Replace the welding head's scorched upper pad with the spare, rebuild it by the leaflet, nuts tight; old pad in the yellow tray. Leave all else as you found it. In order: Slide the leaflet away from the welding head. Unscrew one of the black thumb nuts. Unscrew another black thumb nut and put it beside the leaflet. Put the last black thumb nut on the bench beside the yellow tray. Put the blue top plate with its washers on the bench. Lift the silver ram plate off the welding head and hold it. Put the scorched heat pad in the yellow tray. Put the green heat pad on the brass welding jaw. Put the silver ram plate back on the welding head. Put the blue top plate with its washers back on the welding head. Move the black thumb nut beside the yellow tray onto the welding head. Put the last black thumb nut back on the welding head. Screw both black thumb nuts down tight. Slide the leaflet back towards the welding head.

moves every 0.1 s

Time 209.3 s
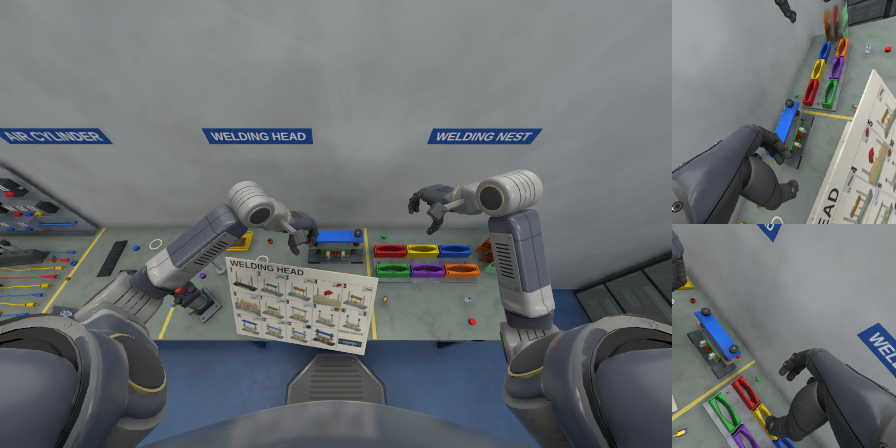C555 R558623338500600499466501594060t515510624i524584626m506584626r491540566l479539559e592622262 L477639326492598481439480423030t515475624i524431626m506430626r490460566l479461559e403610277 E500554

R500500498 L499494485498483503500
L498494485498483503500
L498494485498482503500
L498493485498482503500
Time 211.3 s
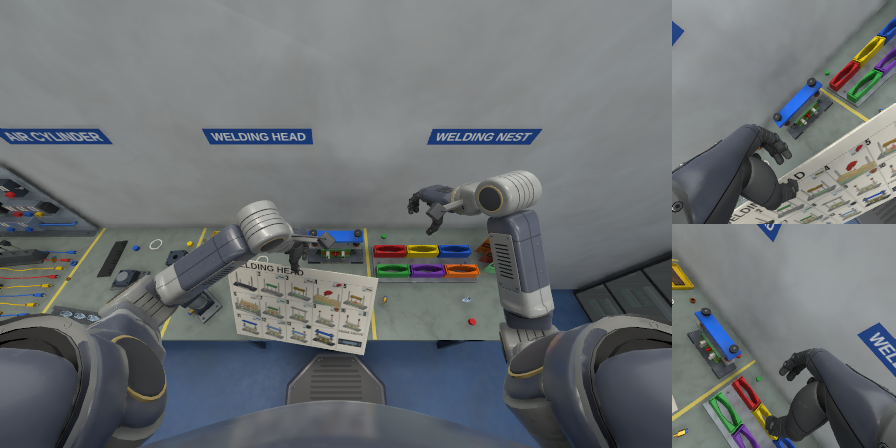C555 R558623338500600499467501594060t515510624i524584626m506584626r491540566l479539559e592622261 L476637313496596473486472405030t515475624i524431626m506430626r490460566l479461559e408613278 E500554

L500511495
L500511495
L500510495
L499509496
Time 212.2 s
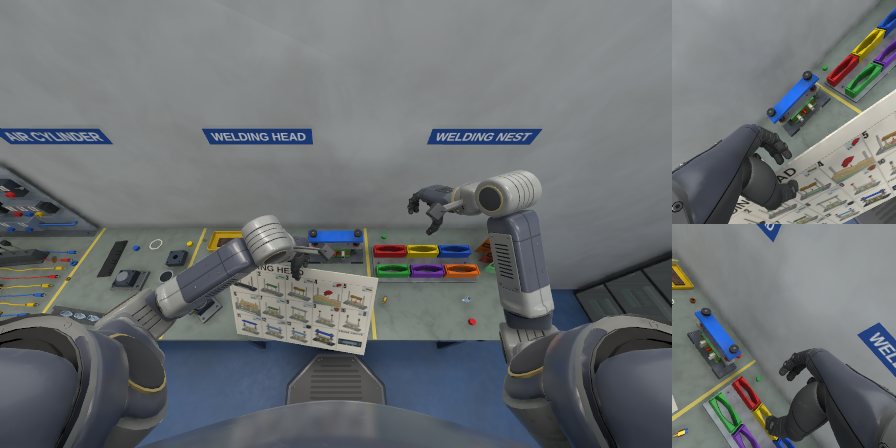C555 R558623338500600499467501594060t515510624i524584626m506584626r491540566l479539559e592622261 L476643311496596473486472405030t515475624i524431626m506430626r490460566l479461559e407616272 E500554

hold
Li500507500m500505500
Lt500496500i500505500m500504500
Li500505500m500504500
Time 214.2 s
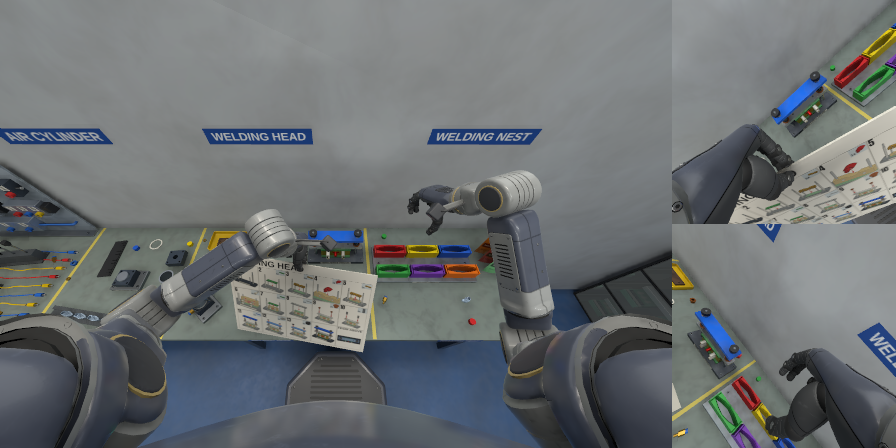C555 R558623338500600499467501594060t515510624i524584626m506584626r491540566l479539559e592622261 L476643315497596472492472404000t514462624i523450626m506448625r490460560l479461554e409616274 E500554

R500499499 L499499511501494500500t503479492r500499498l500499498
L499499511501494500500
L500499511500495500500i497509497r500499498
L500499510500495500500
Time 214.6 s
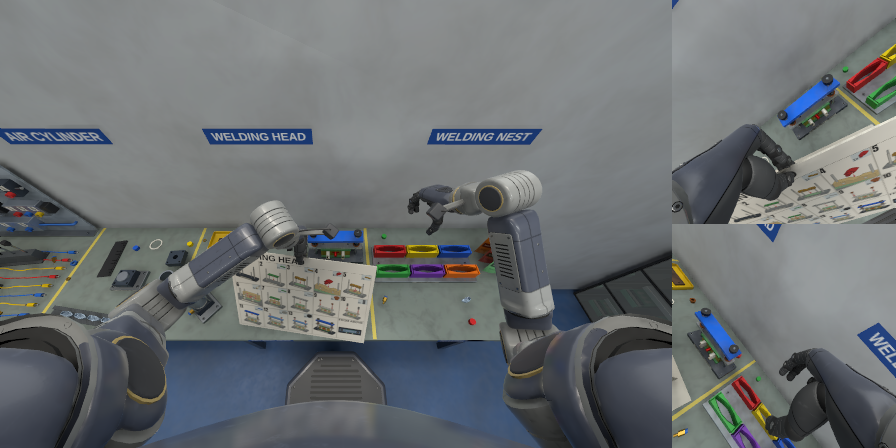C555 R558623338500600499467501594060t515510624i524584626m506584626r491540566l479539559e592622261 L476643320500596472501472404000t514462624i524451625m507448625r490459557l479460552e411616277 E500554

L499499508501495499500r500499499l500499499e501497506
L499499506t502489496i499505498m499505497
L500500502500499500500t500501500i500501499m500501499r500500501l500500501
Lt500503500i500499500m500500499l500501501
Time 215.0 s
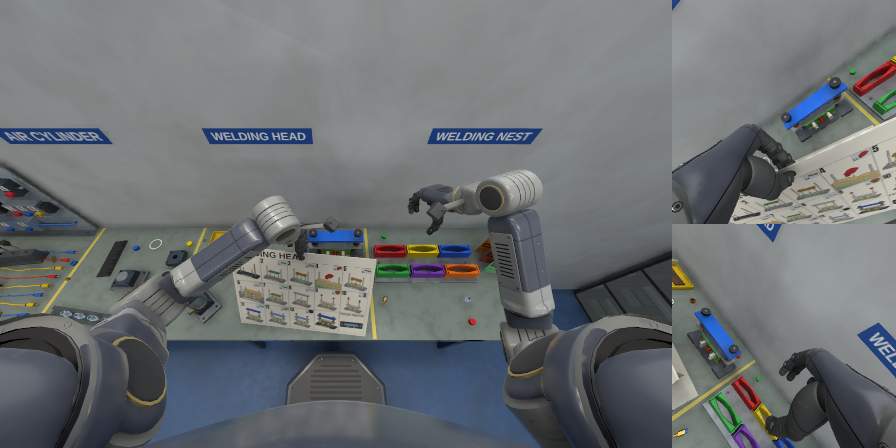C555 R558623338500600499467501594060t515510624i524584626m506584626r491540566l479539559e592622262 L476643323501596472504472404000t514463624i524449626m507447625r490459557l478459552e411615279 E500554

Lt500504500i500498500m500498499
Lt500504500i500497501m500497500
Lt500507500i500489500m500491500r500500502l501500501
L499499499t501504501i499490500r500501504l501501504
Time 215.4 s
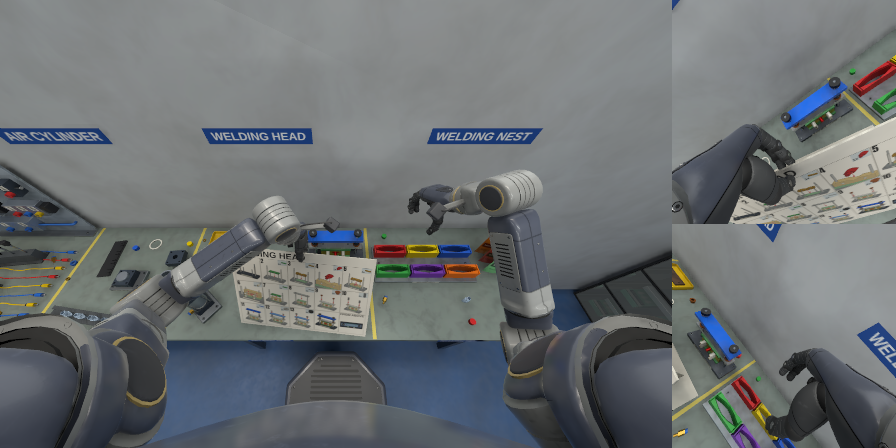C555 R558623338500600499467501594060t515510624i524584626m506584626r491540566l479539559e592622262 L476643323501596472504472404012t514469624i524443626m507441625r490459559l478460553e411615279 E500554

Lt501501500m499495500l500501503
Lr500502503
Lr500500502l500500502
L500497500r500500502
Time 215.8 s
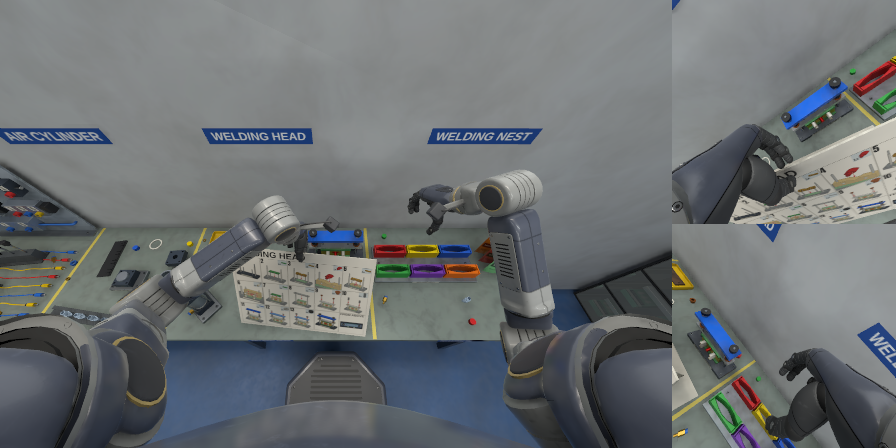C555 R558623338500600499467501594060t515510624i524584626m506584626r491540566l479539559e592622262 L476643323501596472504472404016t515469624i523438626m506438625r491461563l478461557e411615279 E500554

L500491503
L500484505t500508500i500492499m500491500r500500502l500500502
L500477505t500517500i500483499m500483500
L497473504501500500500t500521500i500479499m500479500
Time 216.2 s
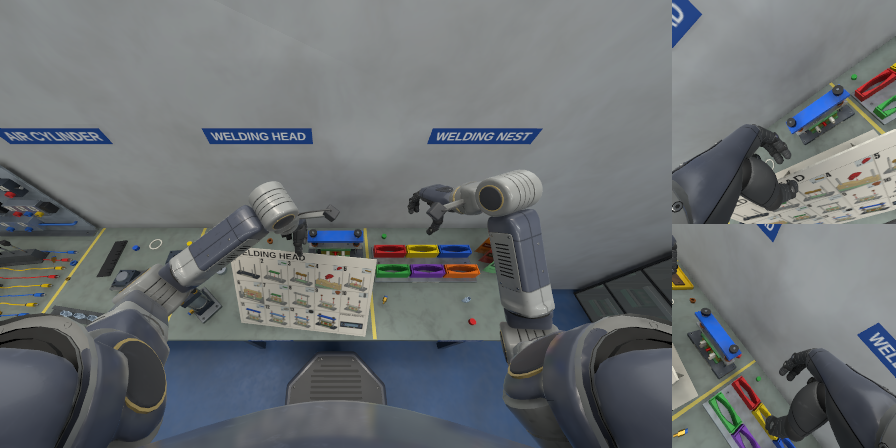C555 R558623338500600499467501594060t515510624i524584626m506584626r491540566l479539559e592622262 L476635325501596472504472404038t515480624i523426625m506426625r491461565l478461559e412612284 E500554

L493474502502501500500t500515500i500485500r500499501l501500501
L483478502504503500500m500493500
L471482503507505499500e476494484
L461484505509508499500e469496472
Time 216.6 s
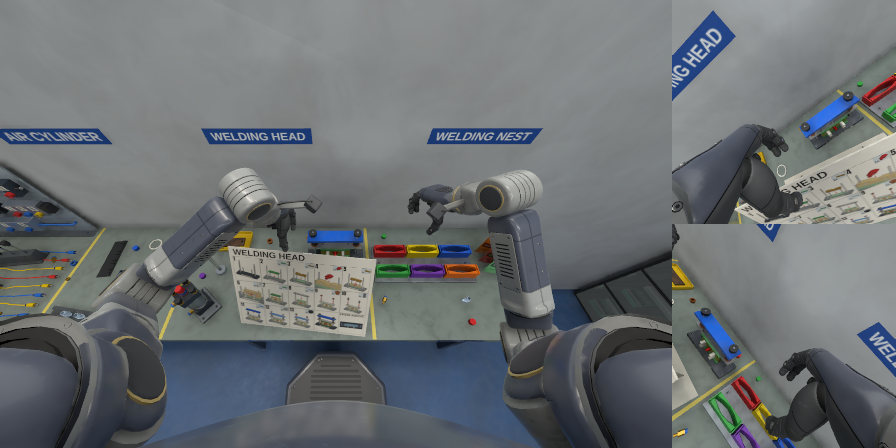C555 R558623338500600499467501594060t515510624i524584626m506584626r491540566l479539559e592622261 L467626327500598480498480402060t515491624i523416625m506416625r491460566l479461559e406609282 E500554

L454484507511509499500e469499462
L452484508511509499500e474501458
L456485507510508499500e480501460
L466488506508507500500
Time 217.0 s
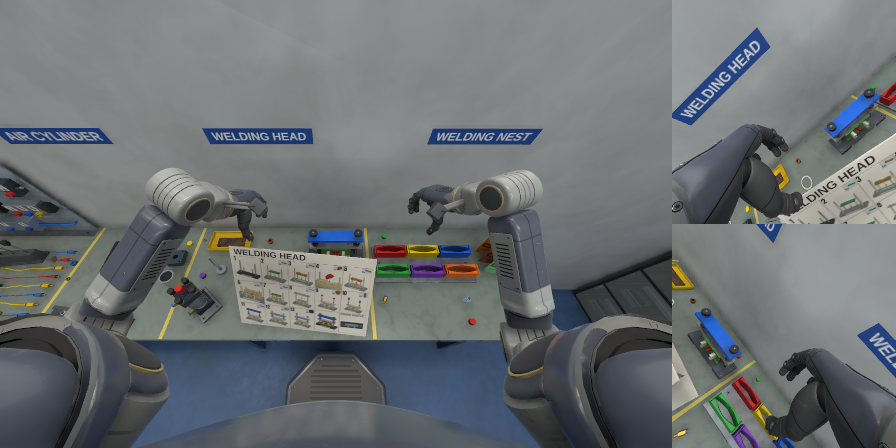C555 R558623338500600499467501594060t515510624i524584626m506584626r491540566l479539559e593622262 L449620332500600494487494401060t515491624i523415625m506416625r491460566l479461559e395609265 E500554

L478492504506505500500
L488495502
hold
hold
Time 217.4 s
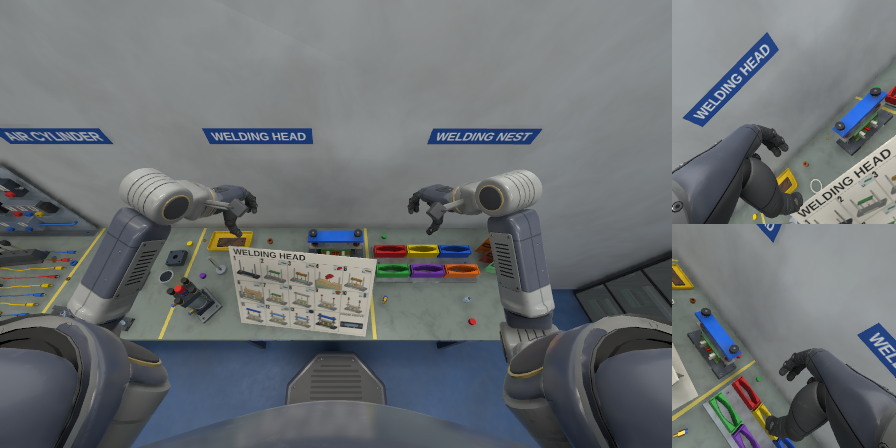C555 R558623338500600499467501594060t515510624i524584626m506584626r491540566l479539559e592622262 L443618333500600500482500402060t515491624i523415625m506416625r491460566l479461559e393609259 E500554

hold
hold
hold
hold
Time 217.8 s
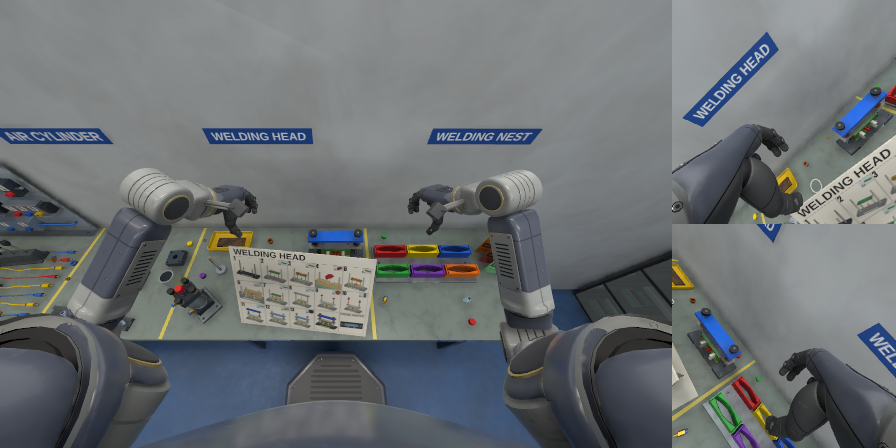C555 R558623338500600499467501594060t515510624i524584626m506584626r491540566l479539559e592622262 L443618333500600500482500402060t515491624i523415625m506416625r491460566l479461559e393609260 E500554

hold
hold
hold
hold
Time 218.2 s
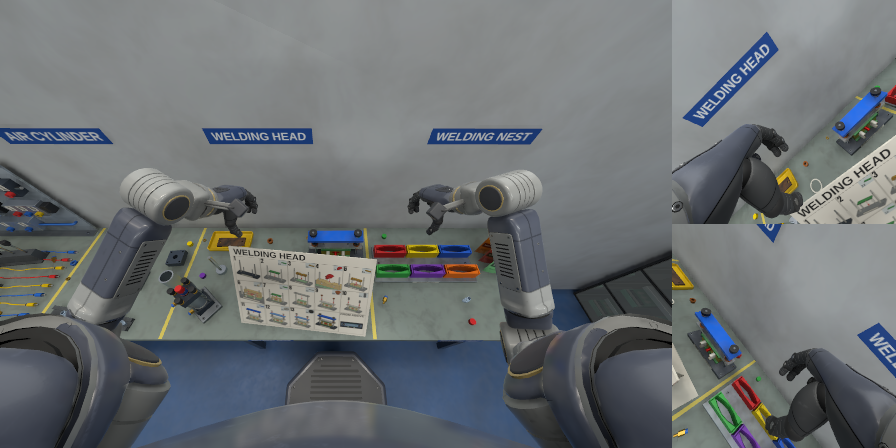C555 R558623338500600499467501594060t515510624i524584626m506584626r491540566l479539559e592622262 L443618333500600500482500402060t515491624i523415625m506416625r491460566l479461559e393609260 E500554

done
